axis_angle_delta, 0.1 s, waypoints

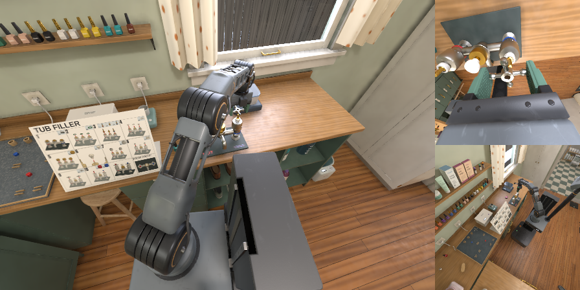R -214 -522 206, 1 0 -100, -98 -21 -1, 65. Base. Head -95 52. Camera -67 91 739, -5 -61 -79, -100 9 0

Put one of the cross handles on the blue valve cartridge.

position: -1.8 -0.2 -0.6; rotation: 0.00 0.43 -0.90 0.5; gripper: 5.5
base: -0.1 0.0 0.0
head: 0.1 0.0
